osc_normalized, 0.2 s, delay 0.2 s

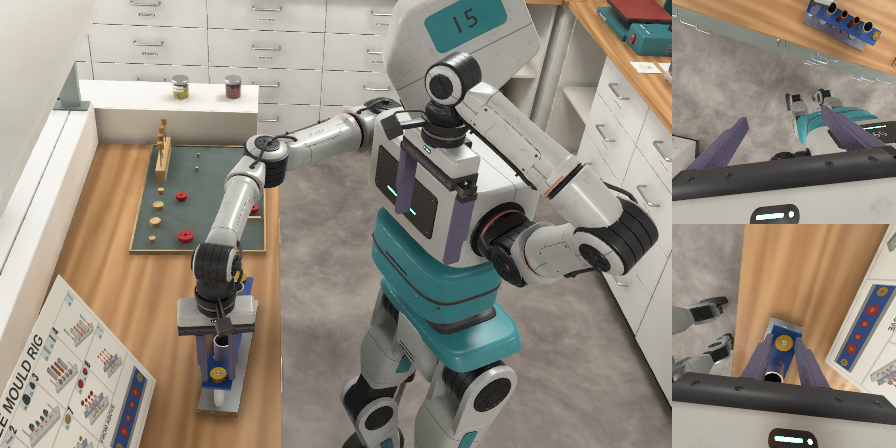R 543 55 102, 0 0 -100, 94 -34 0, 39. L 252 215 455, 0 0 -100, 0 -100 0, 128. Base. Camera 870 970 1169, -41 -69 -60, -88 47 7

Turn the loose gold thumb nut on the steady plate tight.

[0.003, 0.001, 0.000, 0.001, 0.000, 0.630, 0.40, 0.000, 0.000, 0.000, 0.000, 0.000, 0.000, -1.00, 0.000, 0.000, 0.000]
